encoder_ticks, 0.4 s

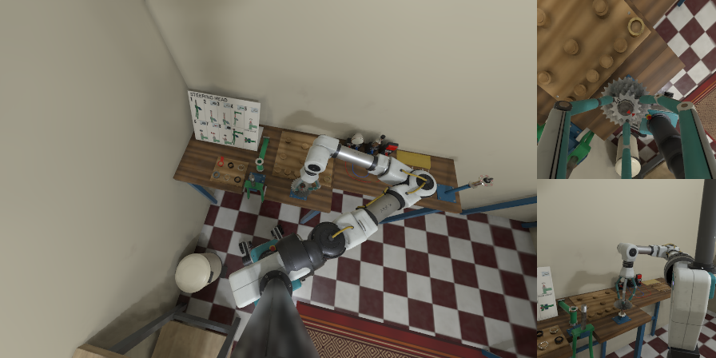R joints 89 90 -80 134 -88 93 67, 311 -318 897, 0 0 -100, -93 38 0, 59, tips 0 -36 200, 31 18 200, -31 18 200. Torso joints 284. Base. Camera 106 -33 1782, 33 -14 -93, -41 -91 0
3061,3068,1136,3577,1049,3105,2809,59,0,-36,200,31,18,200,-31,18,200,284,0,0,2048

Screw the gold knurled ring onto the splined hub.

3074,3083,1152,3569,1070,3124,2780,51,0,-32,199,26,15,199,-27,15,198,284,0,0,2048
